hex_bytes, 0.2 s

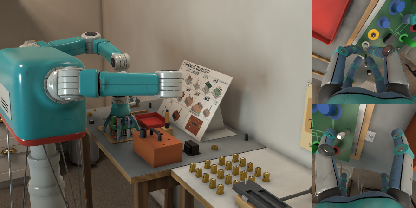R -142 581 1492, 1 100 4, -7 4 -100, 126, tips 0 -73 123, 73 0 123, 0 73 123, -72 0 124. L -150 541 1670, 2 100 1, 26 0 -97, 19, tips 0 18 122, 17 0 122, 0 -15 122, -15 0 122. Base. Camera 638, 0 30 95, 100 0 0

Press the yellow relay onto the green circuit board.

80080080080080080011D8008008008008008008008008008008008008446A17458057E7886B588008118098158008048007EB8047EA800804800800800
